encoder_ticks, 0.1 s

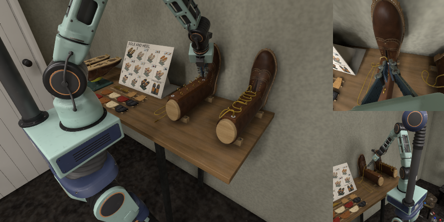R joints 31 28 10 112 59 26 -99, 600 -98 186, 54 26 -80, 43 -90 0, 6. Torso joints 438. Base. Camera -147 -558 534, 60 59 -54, 66 -75 -8
2396,2370,2163,3320,2719,2343,922,6,438,0,0,2048

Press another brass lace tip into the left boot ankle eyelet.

2395,2369,2162,3320,2718,2343,923,0,438,0,0,2048
